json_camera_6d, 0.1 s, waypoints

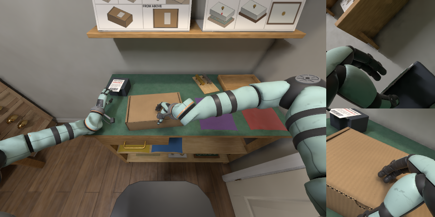R -24 35 529, -47 58 67, -10 -79 61, 66, tips 13 0 105, 18 79 106, 4 79 105. L -310 -77 646, 8 -37 93, -5 93 37, 36, tips 13 -15 104, 18 -64 105, 4 -64 105. Base. Head 0 43. Camera 537, 0 -62 -79
{"right": {"position": [-0.024, 0.035, 0.529], "rotation": [-0.878, -0.218, -0.427, -0.102, -0.785, 0.611], "gripper": 0.066, "thumb": [0.013, 0.000, 0.105], "index": [0.018, 0.079, 0.106], "middle": [0.004, 0.079, 0.105]}, "left": {"position": [-0.310, -0.077, 0.646], "rotation": [0.996, 0.073, -0.057, -0.047, 0.926, 0.374], "gripper": 0.036, "thumb": [0.013, -0.015, 0.104], "index": [0.018, -0.064, 0.105], "middle": [0.004, -0.064, 0.105]}, "base": [0.000, 0.000, 0.000], "head": [-0.002, 0.751]}

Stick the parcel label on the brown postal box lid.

{"right": {"position": [-0.023, 0.027, 0.522], "rotation": [-0.878, -0.214, -0.427, -0.102, -0.789, 0.605], "gripper": 0.062, "thumb": [0.013, 0.004, 0.105], "index": [0.018, 0.077, 0.106], "middle": [0.004, 0.078, 0.105]}, "left": {"position": [-0.310, -0.077, 0.646], "rotation": [0.995, 0.084, -0.058, -0.056, 0.927, 0.371], "gripper": 0.037, "thumb": [0.012, -0.016, 0.104], "index": [0.018, -0.064, 0.105], "middle": [0.004, -0.064, 0.105]}, "base": [0.000, -0.001, 0.000], "head": [-0.003, 0.751]}
